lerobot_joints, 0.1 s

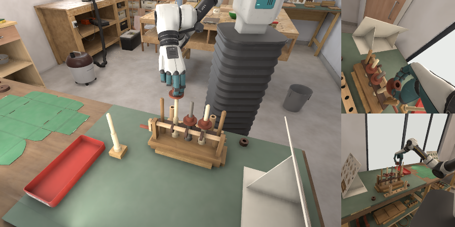R joints 25 41 101 47 -86 -2, 520 -414 278, 0 0 -100, 98 19 0, 20, tips 15 29 124, 24 64 125, 6 64 125, -10 43 56, -22 42 51. Torso joints 447. Base. Camera 1037 -431 607, -76 0 -65, -1 100 1
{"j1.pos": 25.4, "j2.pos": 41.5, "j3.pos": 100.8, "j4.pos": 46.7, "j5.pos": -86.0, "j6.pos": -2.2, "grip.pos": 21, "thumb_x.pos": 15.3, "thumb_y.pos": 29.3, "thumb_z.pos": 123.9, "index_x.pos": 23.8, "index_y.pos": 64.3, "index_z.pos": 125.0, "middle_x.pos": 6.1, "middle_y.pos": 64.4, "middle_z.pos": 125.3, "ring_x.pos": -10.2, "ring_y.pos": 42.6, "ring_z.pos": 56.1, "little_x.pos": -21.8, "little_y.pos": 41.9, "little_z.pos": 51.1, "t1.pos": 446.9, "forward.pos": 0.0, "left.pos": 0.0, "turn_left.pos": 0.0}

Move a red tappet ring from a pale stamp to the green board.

{"j1.pos": 21.7, "j2.pos": 45.6, "j3.pos": 104.9, "j4.pos": 48.6, "j5.pos": -84.6, "j6.pos": 3.2, "grip.pos": 6, "thumb_x.pos": 16.0, "thumb_y.pos": 40.3, "thumb_z.pos": 120.9, "index_x.pos": 22.7, "index_y.pos": 59.6, "index_z.pos": 123.8, "middle_x.pos": 6.0, "middle_y.pos": 58.5, "middle_z.pos": 123.1, "ring_x.pos": -10.4, "ring_y.pos": 42.7, "ring_z.pos": 56.0, "little_x.pos": -21.4, "little_y.pos": 41.9, "little_z.pos": 51.0, "t1.pos": 446.8, "forward.pos": 0.0, "left.pos": 0.0, "turn_left.pos": 0.0}
